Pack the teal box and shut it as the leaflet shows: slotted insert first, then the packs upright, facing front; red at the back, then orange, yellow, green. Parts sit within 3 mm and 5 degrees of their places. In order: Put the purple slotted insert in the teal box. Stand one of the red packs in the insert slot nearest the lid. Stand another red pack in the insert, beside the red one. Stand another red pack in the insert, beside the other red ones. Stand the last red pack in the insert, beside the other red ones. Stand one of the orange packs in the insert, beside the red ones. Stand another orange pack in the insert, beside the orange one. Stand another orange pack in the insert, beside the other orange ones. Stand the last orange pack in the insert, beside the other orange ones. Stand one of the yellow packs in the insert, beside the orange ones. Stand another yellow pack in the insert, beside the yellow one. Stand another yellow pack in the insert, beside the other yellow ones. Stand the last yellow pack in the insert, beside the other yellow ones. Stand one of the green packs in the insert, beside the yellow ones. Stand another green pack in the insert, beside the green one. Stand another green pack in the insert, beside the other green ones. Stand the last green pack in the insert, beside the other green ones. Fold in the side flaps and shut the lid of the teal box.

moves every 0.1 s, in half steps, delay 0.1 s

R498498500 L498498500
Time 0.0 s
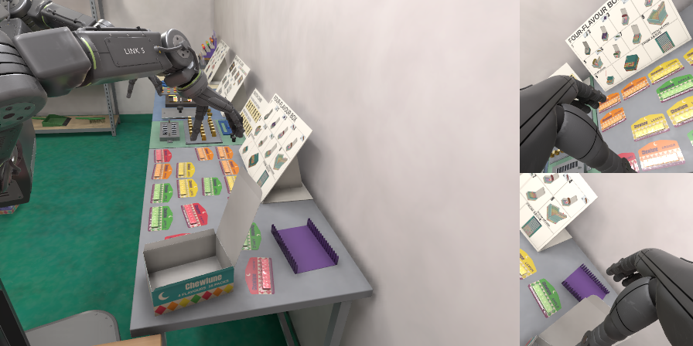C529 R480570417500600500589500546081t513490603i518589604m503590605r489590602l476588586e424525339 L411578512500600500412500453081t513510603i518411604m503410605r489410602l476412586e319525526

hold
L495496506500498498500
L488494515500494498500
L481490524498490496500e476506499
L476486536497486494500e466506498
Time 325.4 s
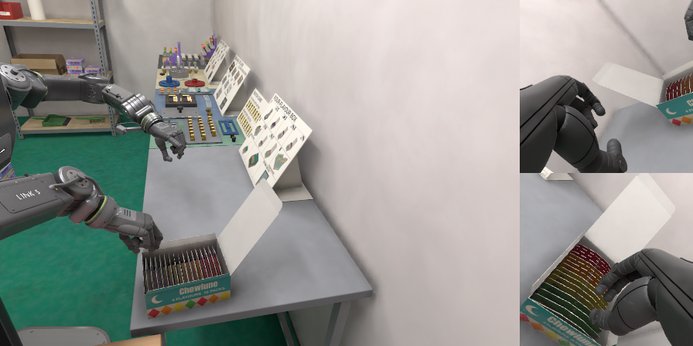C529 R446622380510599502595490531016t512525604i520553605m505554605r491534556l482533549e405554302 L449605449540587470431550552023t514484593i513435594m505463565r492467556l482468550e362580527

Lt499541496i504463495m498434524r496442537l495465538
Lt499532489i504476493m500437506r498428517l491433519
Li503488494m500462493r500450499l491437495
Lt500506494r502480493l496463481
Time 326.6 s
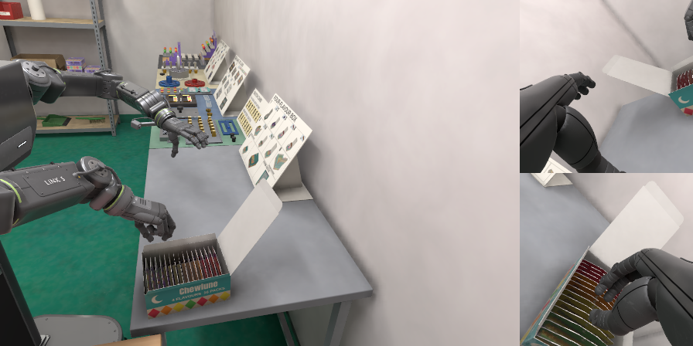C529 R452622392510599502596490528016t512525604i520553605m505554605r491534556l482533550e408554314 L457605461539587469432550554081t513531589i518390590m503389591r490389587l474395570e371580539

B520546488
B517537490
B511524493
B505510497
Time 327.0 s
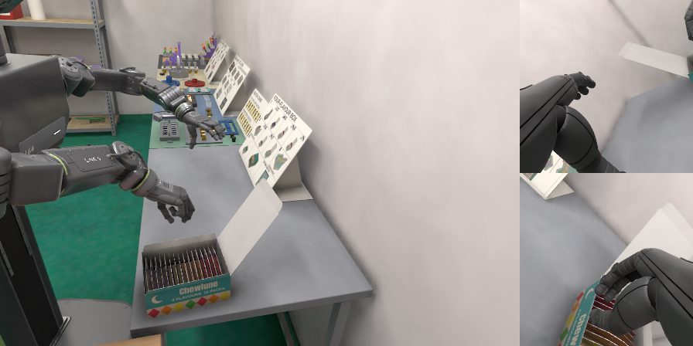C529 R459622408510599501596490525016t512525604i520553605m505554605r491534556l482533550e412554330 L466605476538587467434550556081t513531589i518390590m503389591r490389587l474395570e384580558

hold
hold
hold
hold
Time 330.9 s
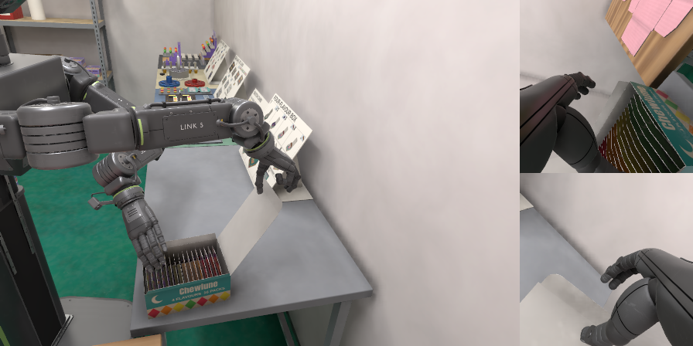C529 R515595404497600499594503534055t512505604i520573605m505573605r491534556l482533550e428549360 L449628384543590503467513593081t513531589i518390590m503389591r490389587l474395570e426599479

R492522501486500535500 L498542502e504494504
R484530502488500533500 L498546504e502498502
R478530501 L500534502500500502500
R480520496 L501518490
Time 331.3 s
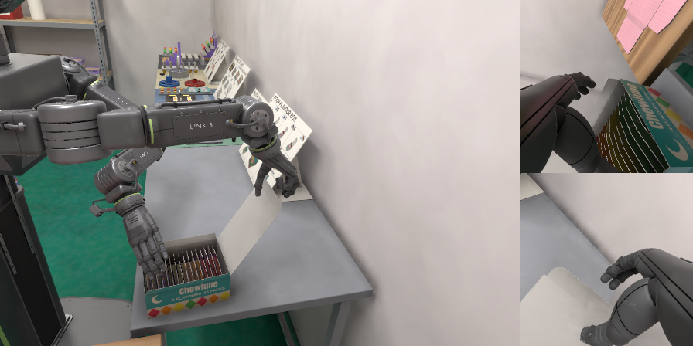C529 R513599404480598493592521533055t512505604i520573605m505573605r491534556l482533550e431551368 L450635384543590503467513593081t513531589i518390590m503389591r490389587l474395570e426598480

R483512494 L502508478
R477502493 L505502474502500500500
R471498493 L507502477502500500500
R467498492 L506504483508500503500
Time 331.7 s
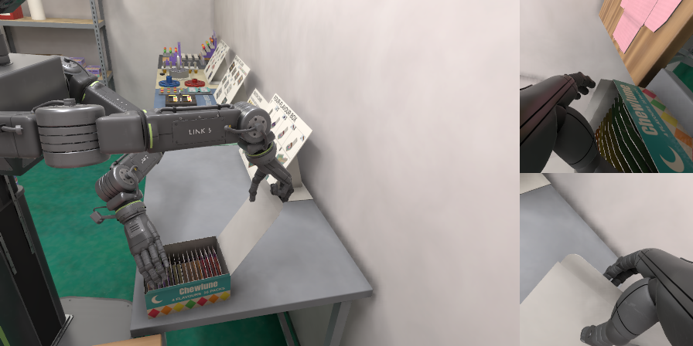C529 R510602402480598493592521533055t512505604i520573605m505573605r491534556l482533550e430551365 L450637381542591504466511593081t512531589i518390590m503389591r490389587l474395570e425598477

R469504490 L501508490512500503500t500498502i500503502m500503502r500502503l500501502
R475508493 L498506498510500503500t500497503i500502502m500501501
R482508496 L496500504506500501500t500495504i500503502m500501501r500506505l501504505
R488508501 L495496507504500500500t500494505i500503502m500501501r500504503l501502503
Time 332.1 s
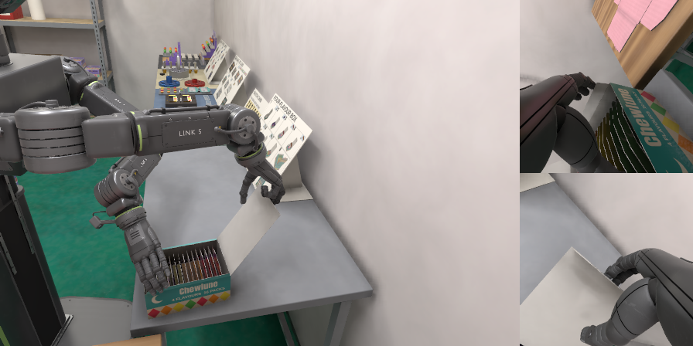C529 R505602401480598493592521533055t512505604i520573605m505573605r491534556l482533550e428550358 L451638379540591509466506594081t512530590i518392591m503391592r490391589l474396571e425597472

R490506501 L493496507t500494504i500504502m500502501r500504503l501503503
R492506499 L493496505502500500500t500494504m500502501
R494504499 L495498506t501494504i500503502m500502501r500502501
L495498506t501494503i500503502m500503501r500502501l500499499
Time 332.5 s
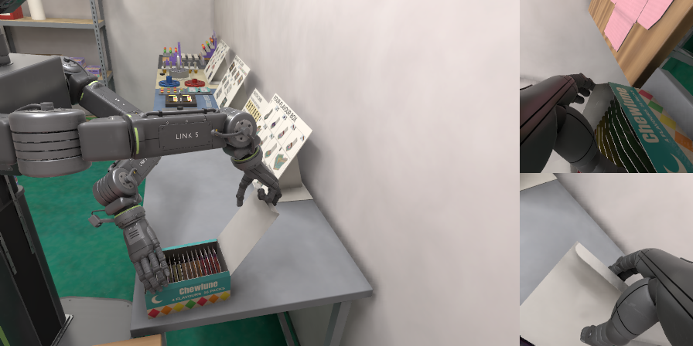C529 R504604400480598493592521533055t512505604i520573605m505573605r491534556l482533550e427550356 L450637379540591511466504594081t512524594i518395593m503392593r490396593l476401577e425596472

R494498501500500496500 L495498506t501494504i500504503m500503502l500499499
R484490496506500479500 L495498506t500494503i500504502r500502501
R469480490513500459500 L496500504m500502501
R442470481515500457500e435482398 L496500504i500503502m500502501r500502502l500501501
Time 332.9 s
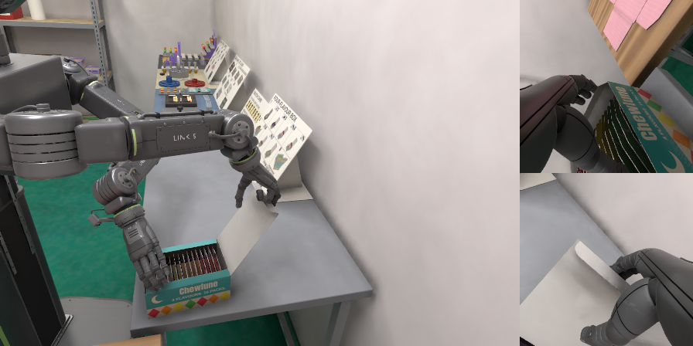C529 R503604399487599495593514533055t512505604i520573605m505573605r491534556l482533550e423549348 L450637380540591511466503594081t513517599i518399595m503395595r490398594l476402578e425597472

R418464477514498467500e425478401 Lt500503499i500500501m500501501r500502502l500502502
R406464473508498487500 L496500504t501502499i500501501r500503502
R402468473502500502500 Lt501501500i500502501m500501502r499503502l500502502
R403478471497500510500 Lm500502502
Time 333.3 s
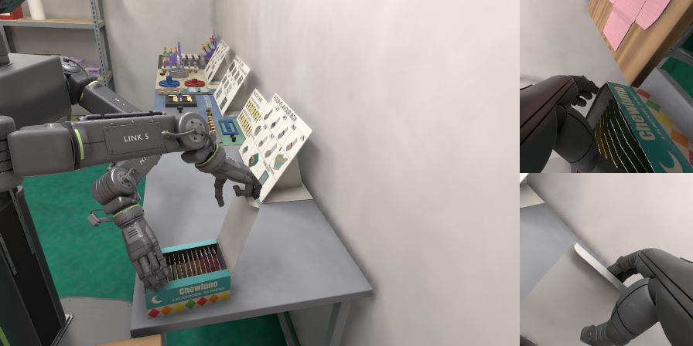C529 R492598396506600502594494534055t512505604i520573605m505573605r491534556l482533550e413546335 L450638380540591511466503594081t512518599i517399596m503397596r490400596l476404579e425597473

R403488469496500514500 Lt501499501i500502502
R403500467494500513500 Lt501498501i500503502m500502501r500501501l500501501
R403512467494500515500 Lm500502501r500502501l500502501
R407524469494500515500e448512462 Lt501497501i500503502m500502501
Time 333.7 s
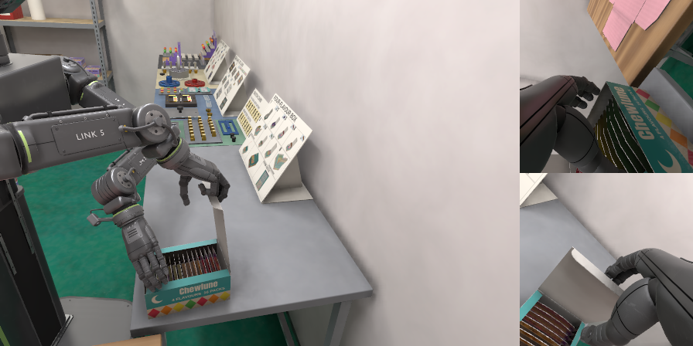C529 R474596390500600500594500534055t512505604i520573605m505573605r491534556l482533550e402546325 L449638380539591511466503594081t512518599i517400597m503399598r489402598l476405581e425597473

R413532472494500515500e451514466 L495496506i500503502r500499500l500499499
R434530478494500513500e466510478 L476482517t501499501i500502501r500498499l500497498
R457524487496500514500 L454466535t501503499i501499499m500499500r500496498l500496497
R477518493497500512500 L430456567t500506497i501497498m500498500r500496497l500497497e524476555
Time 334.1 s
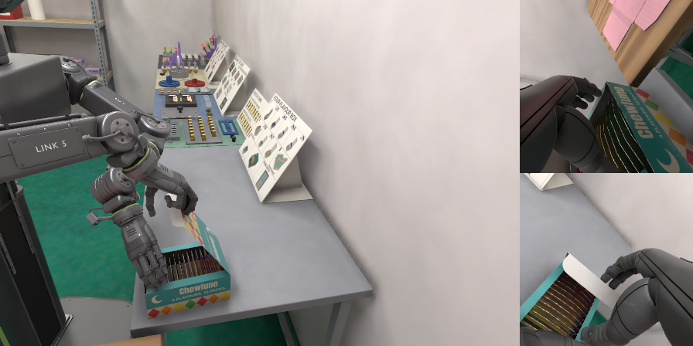C529 R458601384492600497594509533055t512505604i520573605m505573605r491534556l482533550e393549318 L447636382540591511466503594081t513516600i517403599m503400599r489402598l476404580e426597475

R486514498497500510500 L419454597e538442575
R490512501 L416460623t500503498e546406590
R492512501497500506500 L420466638e540382589
R492514499497500506500 L428472639e531372586
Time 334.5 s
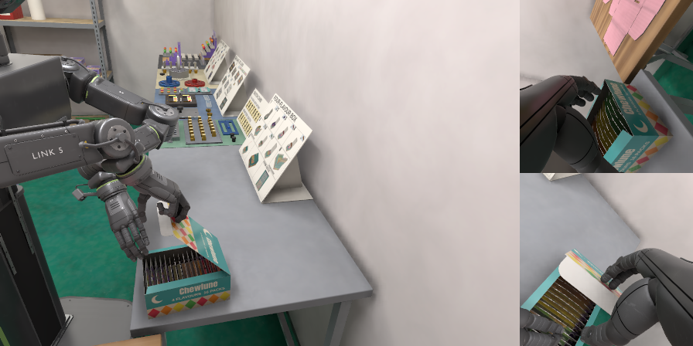C529 R456604383487599496593514533055t512505604i520573605m505573605r491534556l482533550e393549318 L433628399541591510467505594081t513521597i518400597m503399599r489399595l477404580e433583491

R494514499497500506500 L439476632e518370576
R494516499497500508500 L456482606e506392555
R494518499495500509500 L469488575e502422538
R498522502492500517500 L483494542
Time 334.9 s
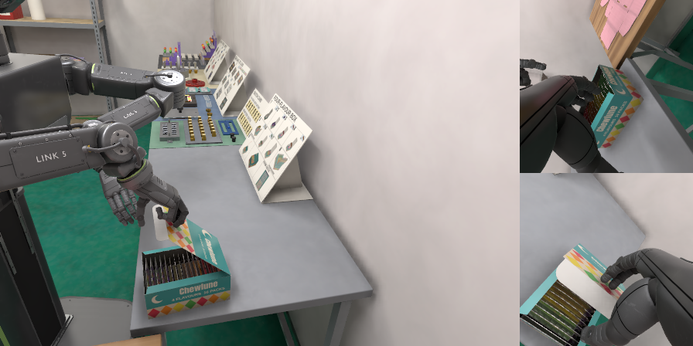C529 R455607383483598494593518533055t512505604i520573605m505573605r491534556l482533550e394549319 L424624419541591510467505594081t513522597i518400597m503399599r489398595l477404580e435567500

R502526504491500523500
R504530504494500515500
R500532502500500502500
R494534499504500486500
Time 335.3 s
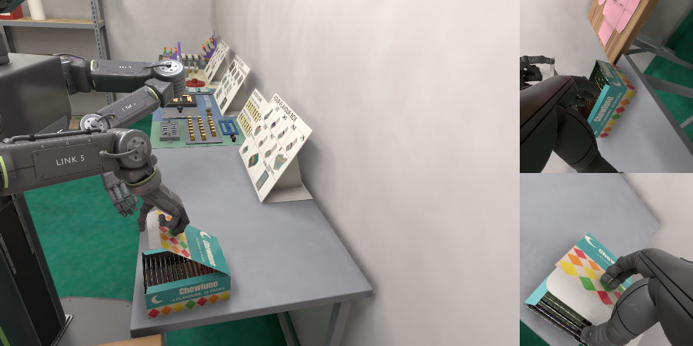C529 R455611383472596490590530532055t512505604i520573605m505573605r491534556l482533550e399549322 L422624424540591511466504594081t513522597i518400597m503399599r489398595l477404579e435562503

R490534499506500479500
R492534499509500475500
R492534499509500473500
R486538498512500469500
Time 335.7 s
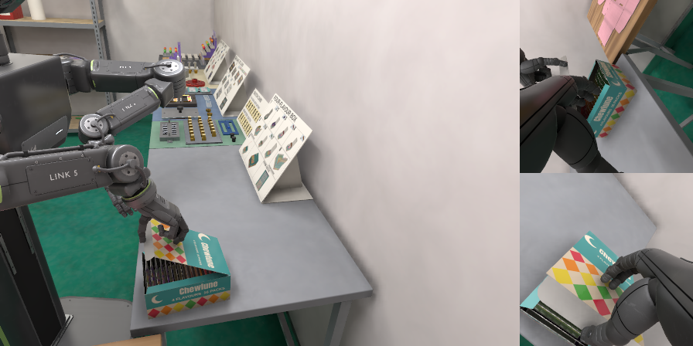C529 R454618382482598493593519533055t512505604i520573605m505573605r491534556l482533550e395553319 L422624424540591511466503594081t513522597i518400597m503399599r489398595l477403579e435562503

R480544496512500467500
R476544495512500467500
R478542496512498467500
R482538498509498471500
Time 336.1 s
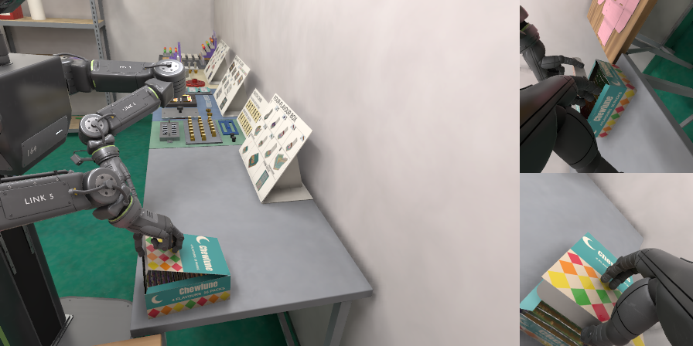C529 R452627381504600501594496533055t512505604i520573605m505573605r491534556l482533550e386562314 L422624424540591511466503594081t513522597i518400597m503399599r489398595l477403579e435562503

R488532499509500477500
R494526501506500483500
R496520502506500487500
R498514502500500498500
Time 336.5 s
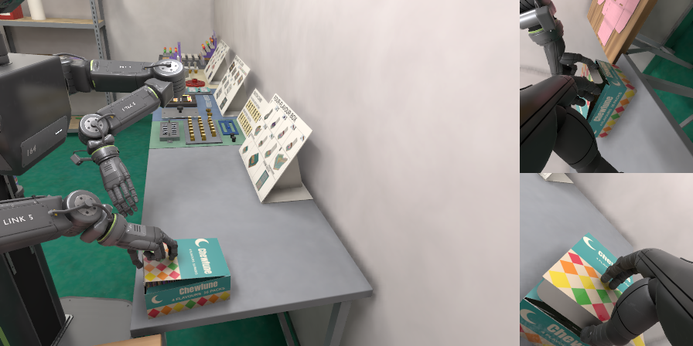C529 R451632381517598506593482533055t512505604i520573605m505573605r491534556l482533550e382566312 L422624424540591511466503594081t513522597i518400597m503399599r489398595l477403579e435562503

R500510502497500512500e521490506
R500506502494500519500
R498504502494500519500
R498500502495500511500
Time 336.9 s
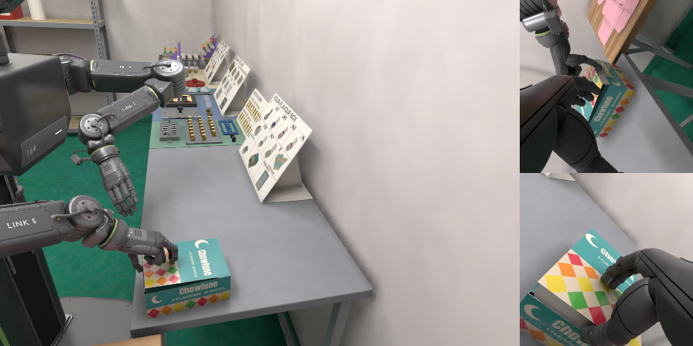C529 R451634381513599505593486533055t512505604i520573605m505573605r491534556l482533550e384565313 L422624424540591511466503594081t513522597i518400597m503399599r489398595l477403579e435562503

hold
R498498502
hold
hold
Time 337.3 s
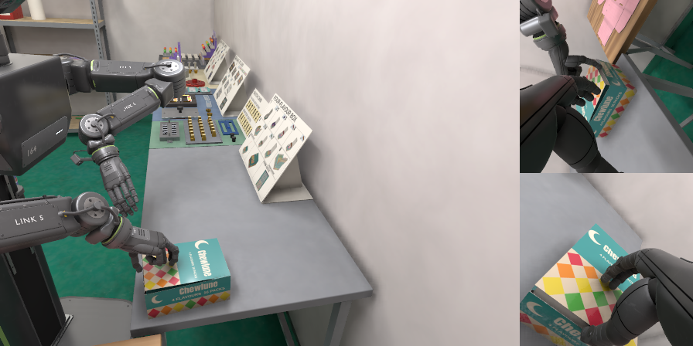C529 R450635381508600503594491534055t512505604i520573605m505573605r491534556l482533550e386564314 L422624424540591511466503594081t513522597i518400597m503399599r489398595l477403579e435562503

R492502501497500506500
R488504499497500510500
R488504499497500510500
R494504499
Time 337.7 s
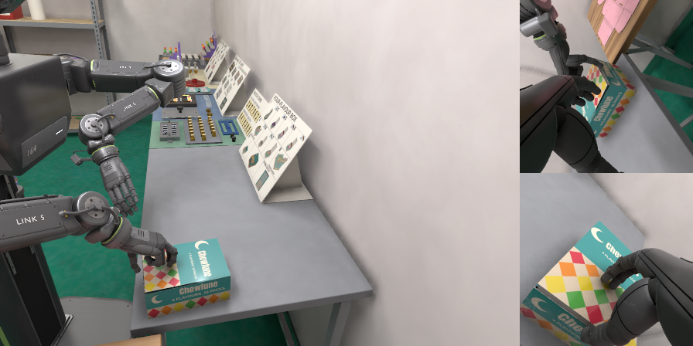C529 R449635381505600502594495534055t512505604i520573605m505573605r491534556l482533550e386564314 L422624424540591511466503594081t513522597i518400597m503399599r489398595l477403579e435562503

hold
R498502502
R498502502
R498504502
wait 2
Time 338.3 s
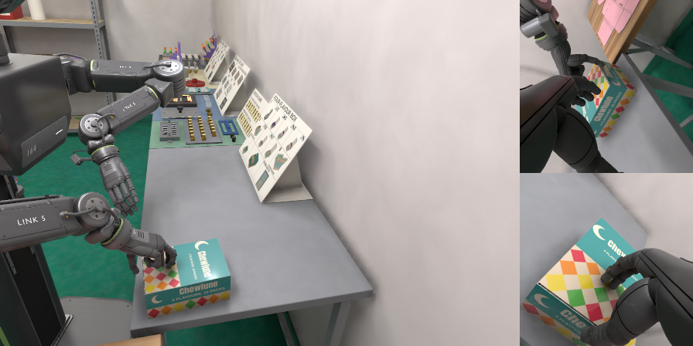C529 R449636380504600501594496534055t512505604i520573605m505573605r491534556l482533550e386564314 L422624424540591511466503594081t513522597i518400597m503399599r489398595l477403579e435562503

R498484500t500498500i500502500m500502501
R496462496t500492501i500509500m500509501
R499424478t500488500i500513500m500513500
R497398457i500509500m500510500
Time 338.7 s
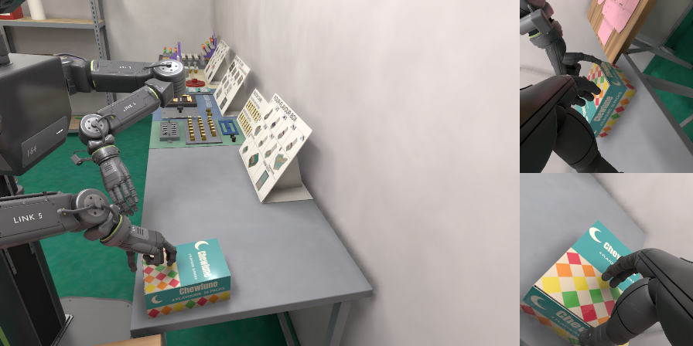C529 R449630379503600501594496534072t512498605i520583606m505582606r491534556l482533550e383562313 L422624424539591511466503594081t513522597i518400597m503399599r489398595l477403579e435562503

R497390435m500504499
R497398421
R496422427
R498448443
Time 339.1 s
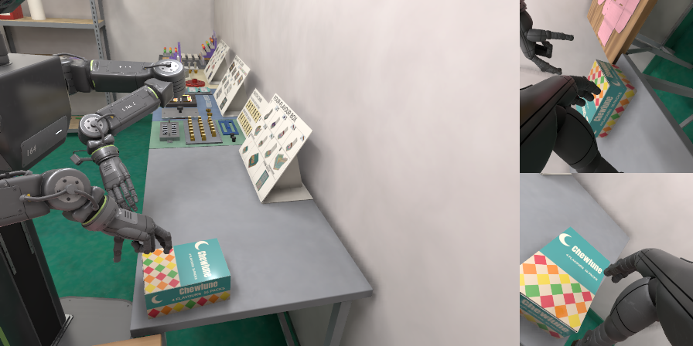C529 R449614368503600502594496534080t512493604i520586605m505586605r491534556l482533550e372561310 L422624424540591511466503594081t513522597i518400597m503399599r489398595l477403579e435562503

R499474470
R499488488
hold
hold
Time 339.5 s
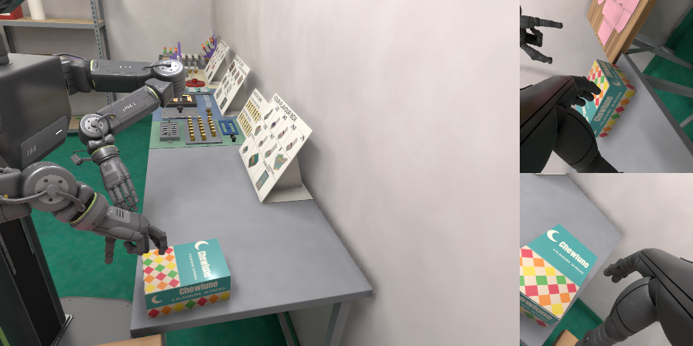C529 R449609362503600502594497534080t512493604i520586606m505586605r491534556l482533550e365562309 L422624424540591511466503594081t513522597i518400597m503399599r489398595l477403579e435562503

hold
hold
hold
hold
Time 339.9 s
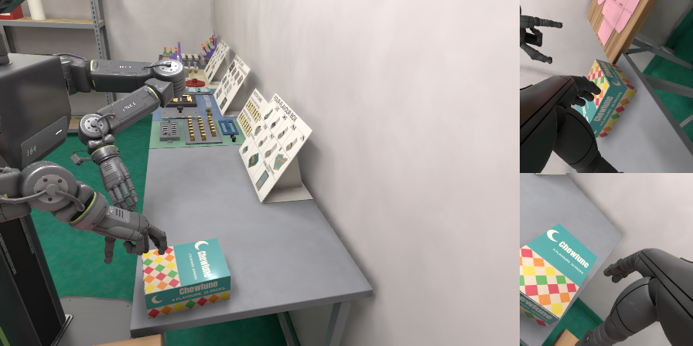C529 R449609362503600502594497534080t512493604i520586606m505586605r491534556l482533550e365562309 L422624424540591511466503594081t513522597i518400597m503399599r489398595l477403579e435562503

hold
hold
hold
hold
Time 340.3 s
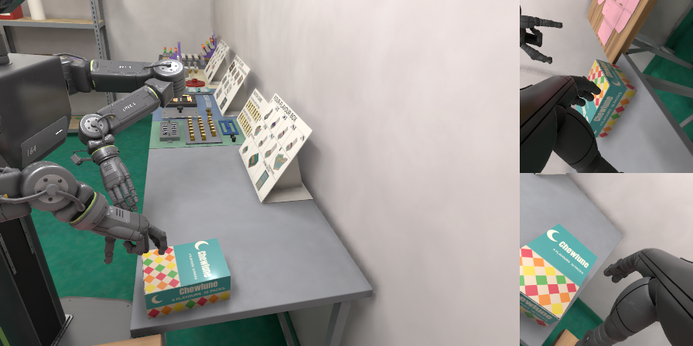C529 R449609362503600502594497534080t512493604i520586606m505586605r491534556l482533550e365562309 L422624424540591511466503594081t513522597i518400597m503399599r489398595l477403579e435562503

done
